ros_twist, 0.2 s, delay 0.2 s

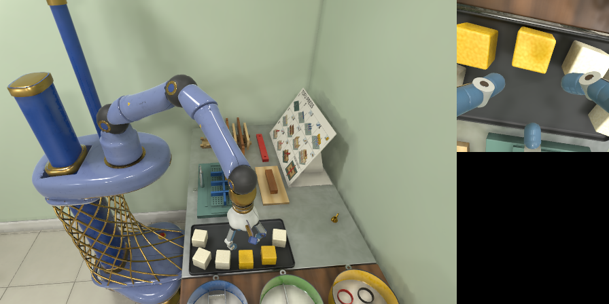R 490 -377 99, 2 3 -100, -94 34 -1, 61, tips 0 -38 147, 33 19 146, -33 19 147. Base. Camera 420 -879 817, 5 80 -60, 100 -8 -2

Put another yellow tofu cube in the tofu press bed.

twist: {linear: {x: 0.004, y: -0.015, z: -0.069}, angular: {x: 0.00, y: 0.02, z: -0.14}}
gripper: {position: 0.061}
thumb: {thumb_x: 0.000, thumb_y: 0.000, thumb_z: 0.000}
index: {index_x: 0.000, index_y: 0.000, index_z: 0.000}
middle: {middle_x: 0.000, middle_y: 0.000, middle_z: 0.000}
cmd_vel: {linear: {x: 0.000, y: 0.000}, angular: {z: 0.00}}
